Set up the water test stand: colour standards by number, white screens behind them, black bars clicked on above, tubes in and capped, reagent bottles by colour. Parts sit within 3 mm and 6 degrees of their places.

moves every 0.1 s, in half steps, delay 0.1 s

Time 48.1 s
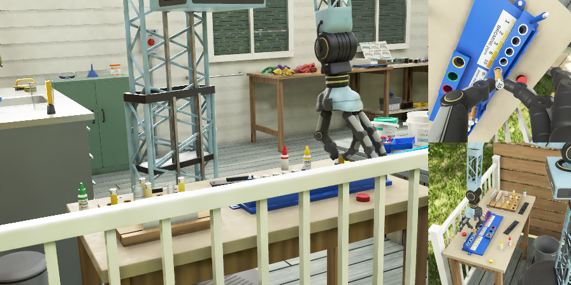C512 R581581575505600496578494437010t500482675i530600674m500515678r470600674e563398594

R500524500
R500514500
hold
R499500502
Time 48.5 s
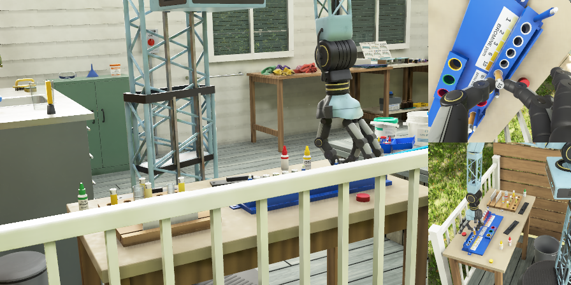C512 R581585575505600496578493437010t500482675i530600674m500515678r470600674e564402592

R499500502
Rt500507497i500499500m500490496r500499500
R500504500t500502499m500497499
R500506500t500499500i500501500m500501500r500501500
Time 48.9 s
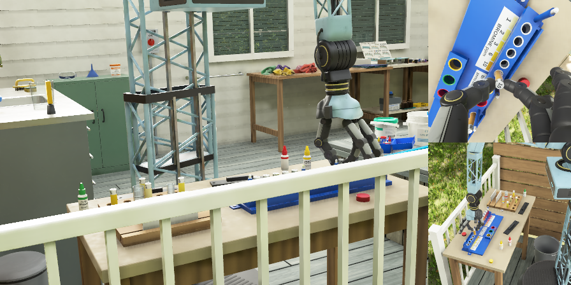C512 R581585575505600496578493437010t500482675i530599675m500515678r470599675e564402592

R500506500i500501500r500501500
R500504500t500499500
Rt500499500m500500499
R500496500t500497500m500503500
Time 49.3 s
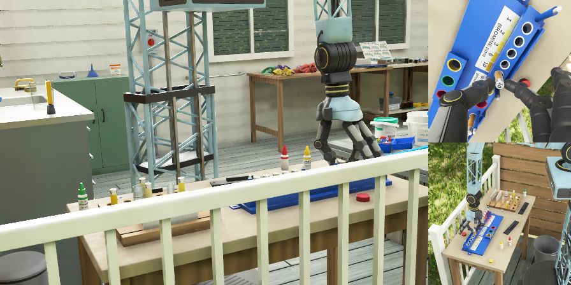C512 R581587575505600496578493437014t500480676i530600675m500517678r470600675e564404592

R500476500t500494500i500508495m500506500r500508495
R497456498i500513492r500513492
R474438493i500514491r500514491
R445432487t500499500i500513491r500513491
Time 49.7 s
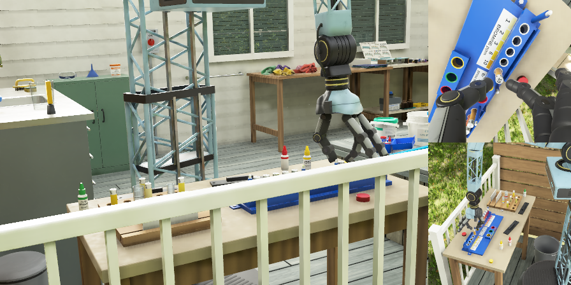C512 R581581575505600496578493437024t500475676i530609669m500522678r470609669e563399593

R408446481i500510492r500510492
R384468475i500509493r500509493
R370486471
R368494470i500505496r500505496
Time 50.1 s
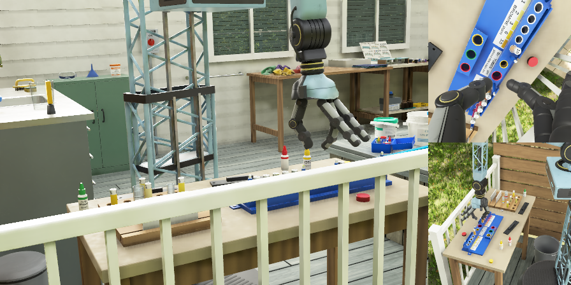C512 R561571570505600496578493437025t500475676i530621661m500523678r470621661e549388587

R367500471i500503497r500503497
R368500470
R368500470i500502498r500502498
R368500470r500504496
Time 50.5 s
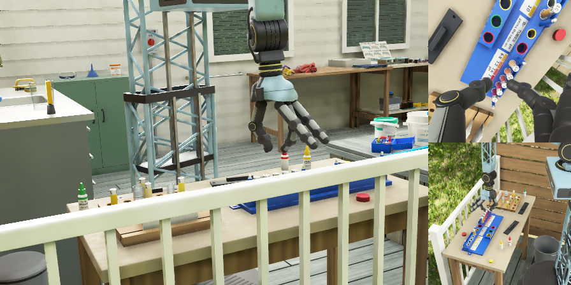C512 R534571564505600496578493437025t500475676i530622660m500523678r470622660e525387576

R370500471i500504496
R370500471
R368500470
R368500470i500504496
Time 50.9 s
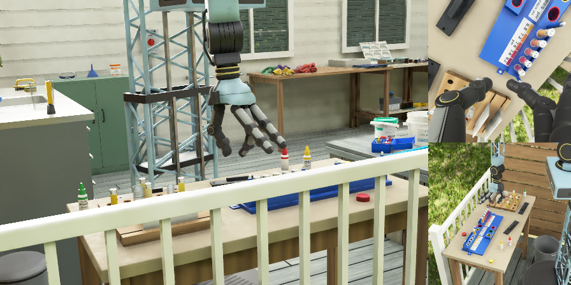C512 R506571557505600496578493437025t500475676i530622659m500523678r470622659e500386570

R368500470
R370500471
R370500471
R370500471
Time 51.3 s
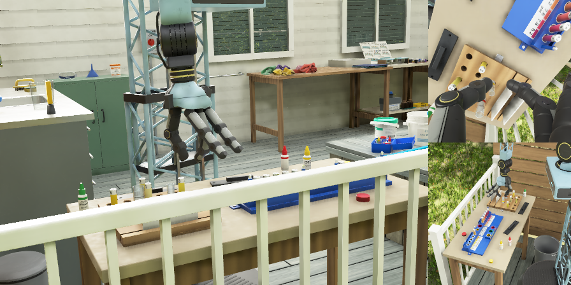C512 R479571551505600496578493437025t500475676i530622660m500523678r470622659e474387569

R368502470
R370504471
R372514472e397524525
R379526471e409538521
